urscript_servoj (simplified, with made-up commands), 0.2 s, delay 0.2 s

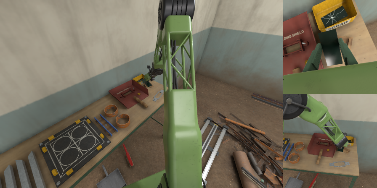R joints 18 40 111 -89 -20 -122, 899 -192 897, 55 17 -82, 32 -95 1, 50. Torso joints 591. Base. Camera 21 165 1523, 73 -26 -64, -34 -94 0
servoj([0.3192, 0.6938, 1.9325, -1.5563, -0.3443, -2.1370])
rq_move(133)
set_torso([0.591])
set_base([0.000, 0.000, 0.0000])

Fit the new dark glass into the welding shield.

servoj([0.1903, 0.6333, 1.9755, -1.3130, -0.0800, -1.8844])
rq_move(146)
set_base([0.000, 0.000, 0.0002])
